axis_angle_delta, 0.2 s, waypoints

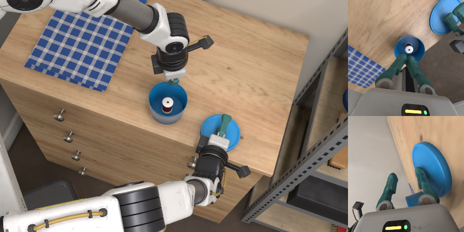R 636 -57 45, 68 67 -30, -21 -21 -95, 38. L 551 74 143, 9 -2 -100, -24 -97 0, 0. Camera 275 -356 1078, 23 33 -91, 90 -43 7

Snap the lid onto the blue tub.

right position: -1.5 -1.5 -0.2; rotation: -0.55 0.81 0.19 0.4; gripper: 4.0
left position: 0.1 0.0 0.0; gripper: 0.0
